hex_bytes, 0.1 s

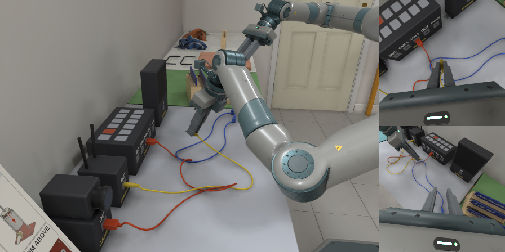R 174 308 1157, -63 71 -33, -47 0 88, 31. L 10 443 870, -35 89 29, 63 -1 78, 10. Base. Camera 533, 0 44 90, 100 0 0

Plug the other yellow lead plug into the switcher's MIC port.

800800800800800800C2A82B7377FC87381473DFFF800800800
